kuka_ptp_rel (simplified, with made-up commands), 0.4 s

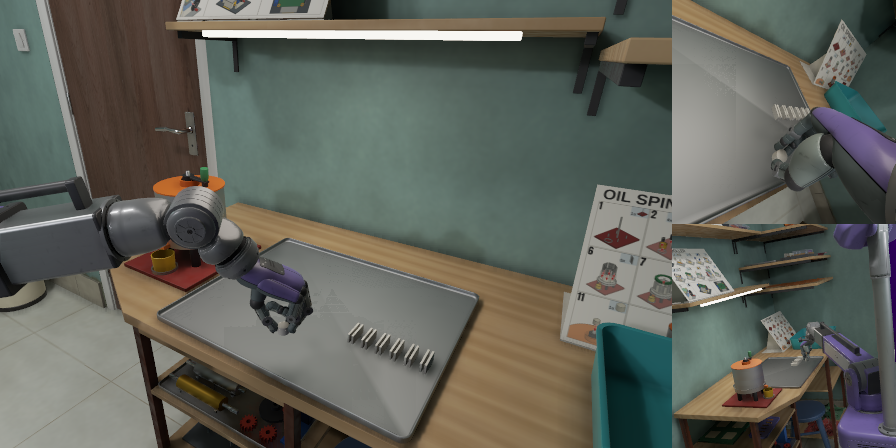R joints 49 99 110 6 -63 -10, 530 -497 78, 0 0 -100, 77 -64 0, 12, tips 15 35 121, 23 61 123, 6 62 122, -8 29 64, -17 31 57. Torso joints 483. Base. Camera 138 -869 484, 76 52 -39, 58 -81 3

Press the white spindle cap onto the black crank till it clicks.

PTP_REL {A1 -5.75, A2 5.58, A3 -20.1, A4 0.84, A5 -5.63, A6 -0.63}
GRIP(0.0)
